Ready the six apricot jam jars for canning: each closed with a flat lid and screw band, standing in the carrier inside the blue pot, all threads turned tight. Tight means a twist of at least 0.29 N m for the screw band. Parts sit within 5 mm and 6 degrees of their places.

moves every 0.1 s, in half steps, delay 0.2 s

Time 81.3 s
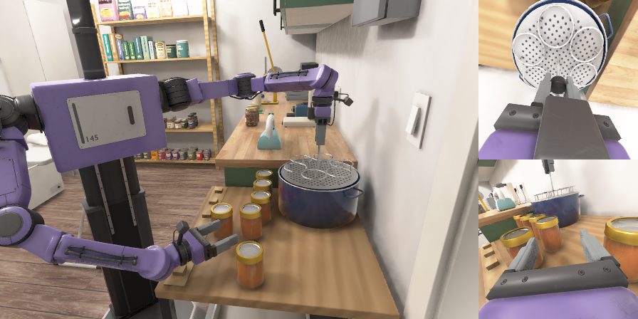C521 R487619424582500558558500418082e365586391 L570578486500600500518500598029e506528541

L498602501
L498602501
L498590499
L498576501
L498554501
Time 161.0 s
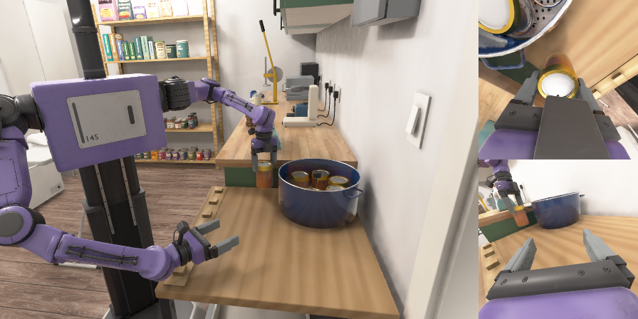C521 R487619425582500558558500418093e365586391 L522601515499600500406500465072e465533575

L502372415
L499384403
L490418383
L479454365
L464490354
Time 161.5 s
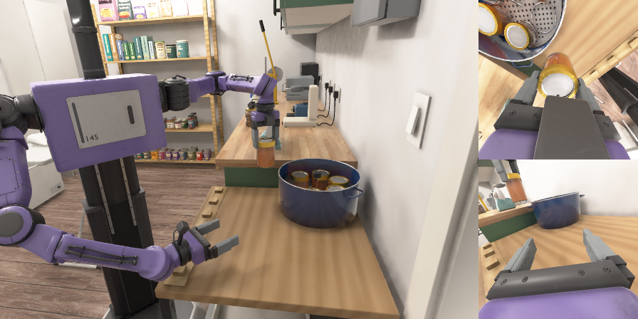C521 R487619425582500558558500418093e365586391 L522577497500600501406500465072e479525568

L450508356
L435518362
L424520369
L418520370
L417520371
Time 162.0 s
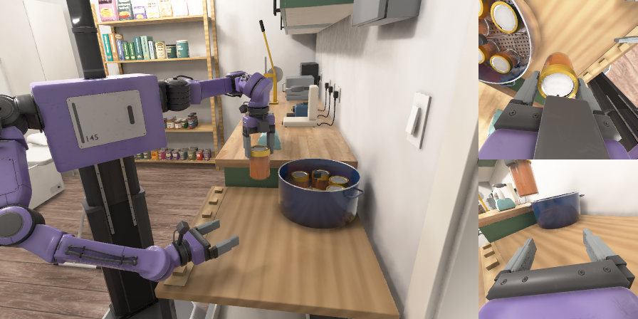C521 R487619424582500558558500418093e365586391 L509579462500600501406500465072e502528548

L417520371
L417522373
L418522375
L421528380e516522357
L438548407e502536388
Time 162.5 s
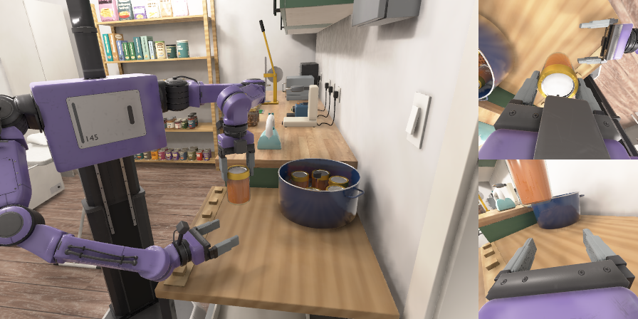C521 R487619424582500558558500418093e365586391 L492585436500600501406500465072e515533516

L459572438
L480582472
L494580493
L501564502
L501546502
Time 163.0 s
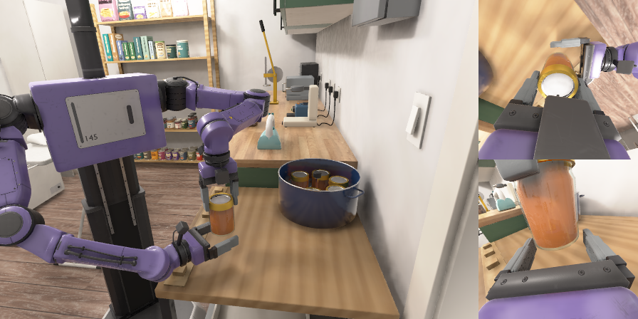C521 R487619424582500558558500418093e365586392 L483600422499600501406500466072e514541500

L500526500
hold
hold
L499496502
hold
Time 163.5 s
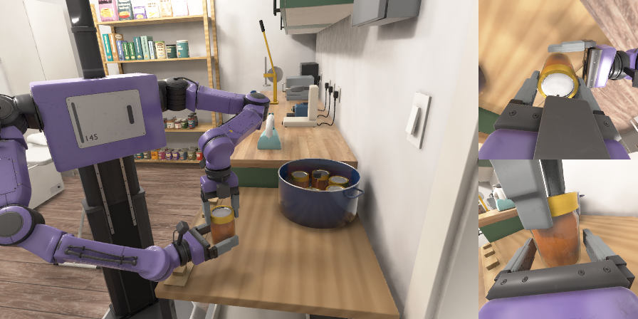C521 R487619424582500558558500418093e365586392 L484607422499600500406500466072e514543500

hold
hold
R500498500500500500469 L500496500499504498505
L501494502499514498500
L501494502499546498500e499510504
R498500501 L501496502500580500500
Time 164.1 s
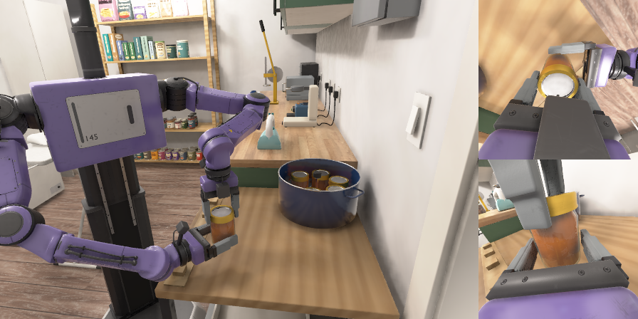C521 R487619424582500558558500418072e365586391 L483607422500600500405500468072e514543500

L498498501500606500500
L500496500500614500500e497514503
L500496500500618500500
L500496500500620500500
L500496500500620500500e497514503
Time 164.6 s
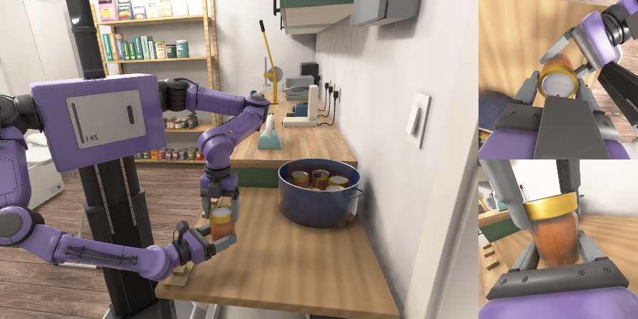C521 R487619424582500558558500418072e365586391 L483607422500600500410500544072e513547500

L500496500500620500500
L498496501500620500500
L498496501500620500500e499508502
L498496501500620500500
L498496501500620500500e497514503
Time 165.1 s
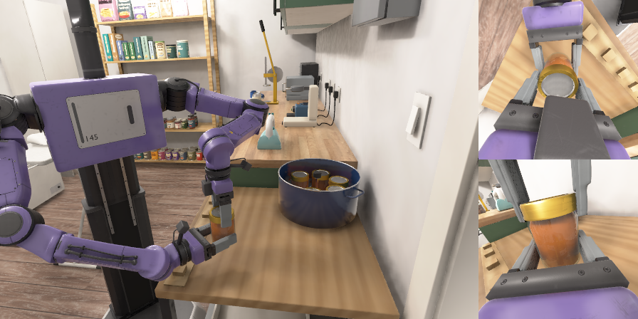C521 R487619424582500558558500418072e365586391 L484607422500600500494500600072e513549501

L500496500500620500500
L498496501500620500500e495518503
L500496500500620500500
L498496501500620500500
L500496500500622500500e496512501
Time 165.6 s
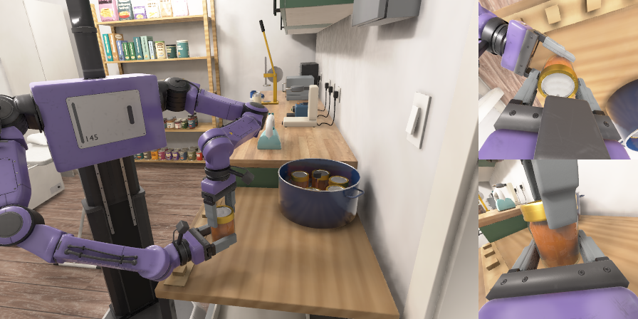C521 R487619424582500558558500418072e365586391 L483607422500600500572500569072e512553501

L498496501500622500500
L498496501500620500500e495516503
L498496501500616500500
L498498501501582502500
L498498501501544502500
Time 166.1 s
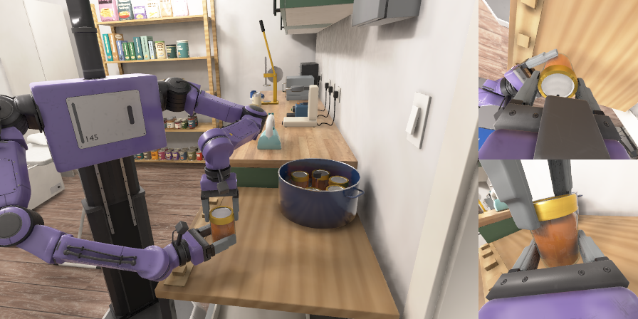C521 R487619424583500556556500417071e364586392 L484607422501600500599499484073e511555501

hold
L498498501
hold
hold
hold
R501496502
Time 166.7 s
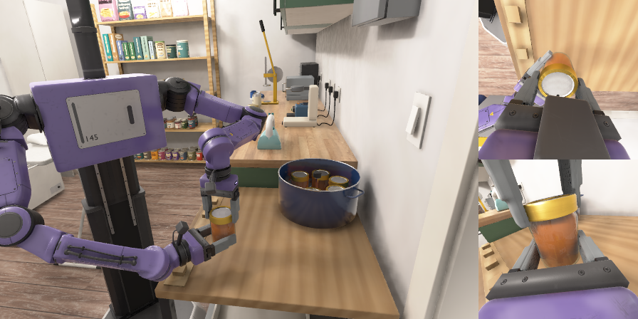C521 R487619424582500557557500418071e364586392 L484607422500600500594500466072e511555501

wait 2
R501496502500498500521 L498498501500502500490
hold
L498496501
L500490500
L500462500e503490497
L501432502500498500500
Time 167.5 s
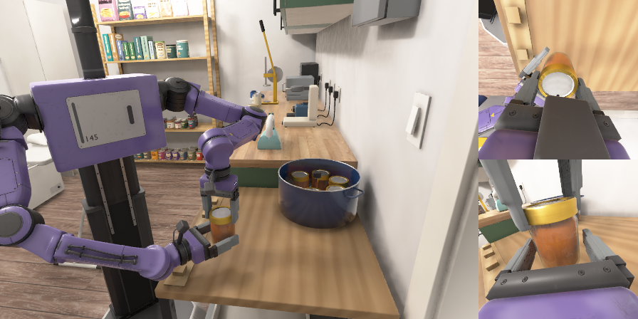C521 R487619424582500557557500418092e365586391 L483606422500600500594500465071e511555501

L511398512500488500500
L528384528500474500500
L558402557500448500500e517434566
L586434583499426498500e507444604
L603460601500410500500e494450626
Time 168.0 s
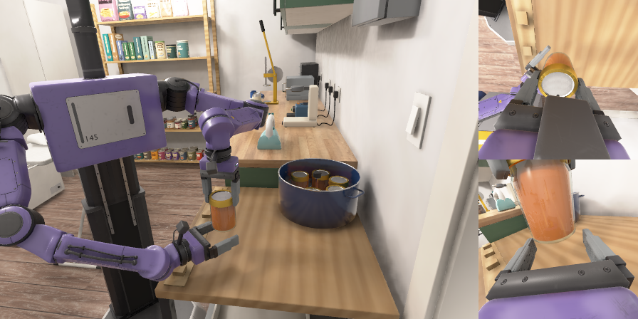C521 R487619424582500558558500418092e365586391 L486589425500600500597500475071e514544506

L608466606500406500500
L608468606502404499500
L608466604501404498500
L607466602501404498500
L608470604500404500500
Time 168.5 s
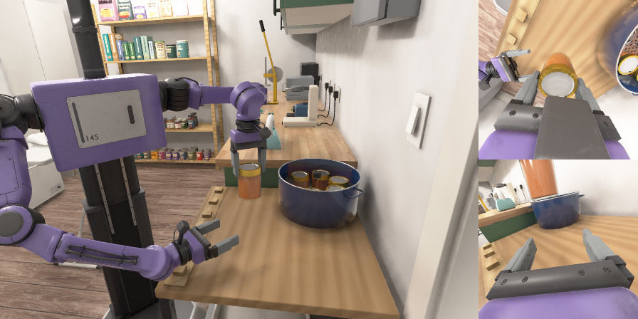C521 R487619425582500558558500418092e365586391 L510580448499600500590501544071e510532533

L608478606500404500500
L606484605500406500500
L598492596502414499500
L586498585502422499500
L569510567501434498500e482486519
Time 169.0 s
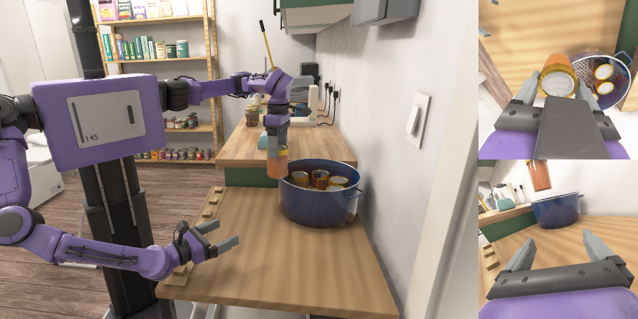C521 R487619425582500558558500418092e365586391 L536575473499600499529501596071e501526549

L552520550501448498500
L529528532501468498500
L512530515500484500500
L501520504
hold
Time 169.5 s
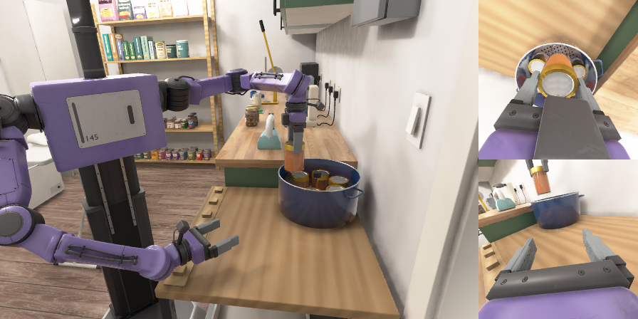C521 R487619425582500558558500418092e365586391 L548580484500600500493500600071e498524552

L498498499
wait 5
R498500499
hold
hold
R498500501 L498528501
L500560500
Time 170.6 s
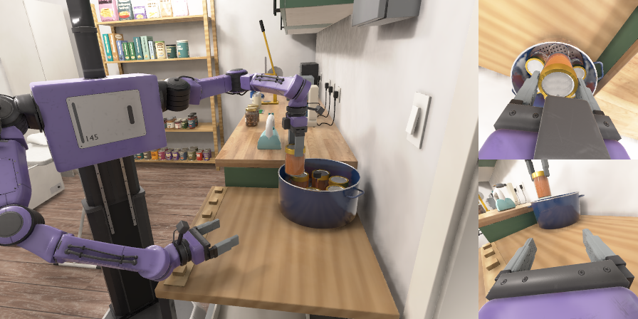C521 R487619424582500558558500418092e365586391 L548582484500600500492500600071e499524552

L500590500
L500598500
L498594501
L498580501
L498562501
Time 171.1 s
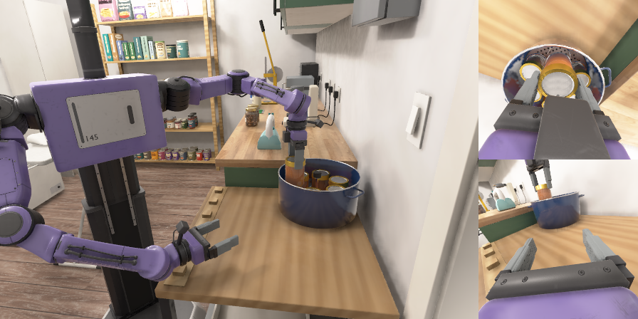C521 R487619424582500558558500418092e365586391 L548599484499600500492500600071e500527551

L498550501
L498546501
L498546501
L498538501
L498528501
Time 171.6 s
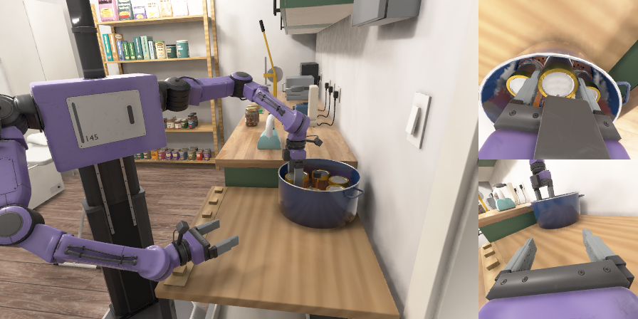C521 R487619424582500558558500418092e365586391 L548613484499600500492500600071e502529548

hold
hold
hold
L500500500
hold
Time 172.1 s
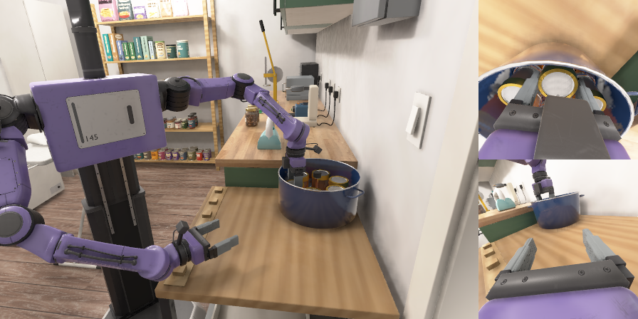C521 R487619424582500558558500418092e365586391 L548618484500600500492500600071e503530547

L500502500502500499510
L499502498502500499508
R500498500 L499500498
R500496500
R499494498 L500490500
R495486497 L498464501
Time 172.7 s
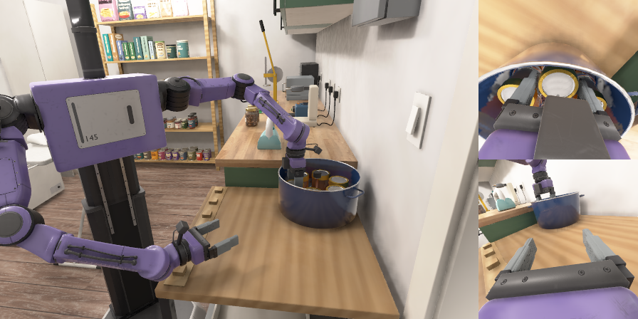C521 R487619424582500558558500418092e365586391 L548618484500600501492499600079e503530547

R490478494 L498434499499498498500
R487470491 L494400485499492498500
R485464489 L485384465500480500500
R487462489 L469398428501460502500
R487462489 L457428398501442502500
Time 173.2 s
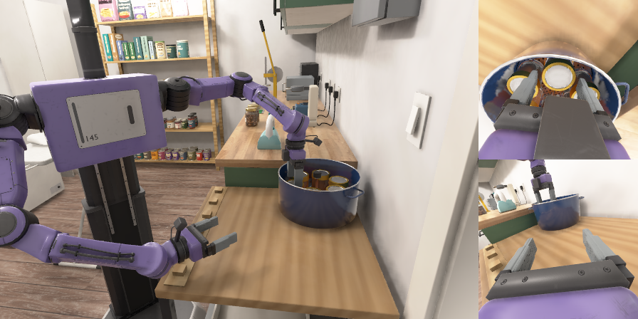C521 R485613423582500557557500418092e361584387 L547602482501600500487500599079e501528549

R487464491 L451452385501434502500
R487464491 L453462390500438500500
R489466490 L459468407500446500500e529522439
R490470494 L465474422500456500500e525522444
R491476496 L475482443500466500500
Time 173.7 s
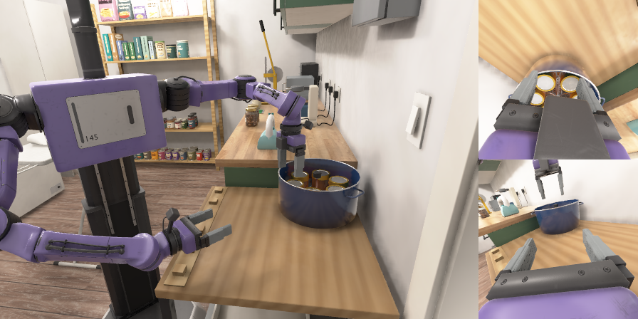C521 R482606421582500557557500418092e357580382 L538590460500600500447500585079e508531537

R495482495 L481486458500476500500
R497490497 L490492476500486500500
hold
hold
hold
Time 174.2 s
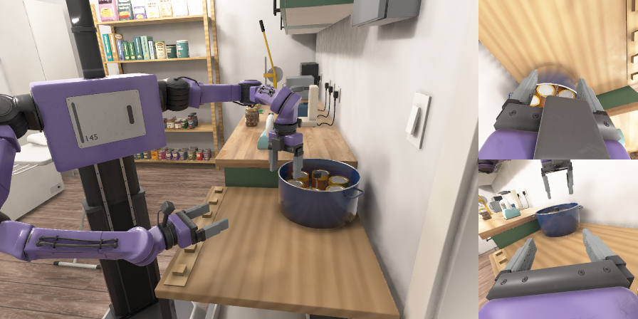C521 R481601420582500558558500418092e356578380 L533586449500600500430500571079e511534530

hold
hold
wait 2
L501500502
hold
hold
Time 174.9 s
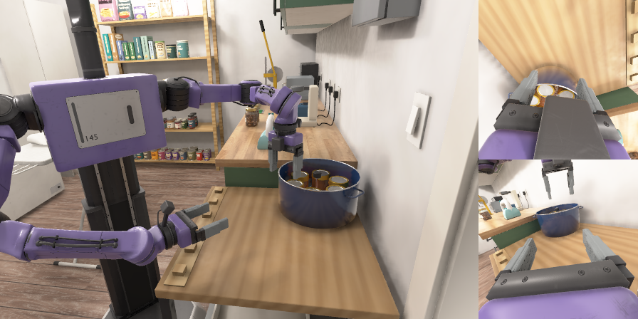C521 R481601420582500558558500418092e356578380 L533586449500600500430500571079e511534530

hold
hold
hold
hold
hold
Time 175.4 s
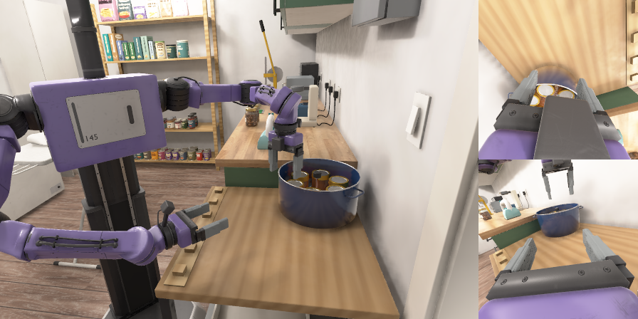C521 R481601420582500558558500418092e356578380 L533586450500600500430500571079e511534530

hold
hold
hold
hold
hold
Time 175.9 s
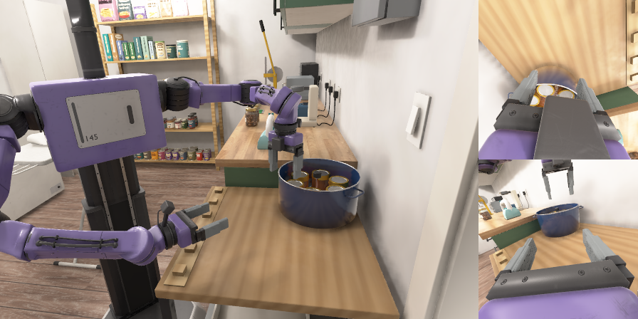C521 R481601420582500558558500418092e356578380 L533586450500600500430500571079e511534530

done
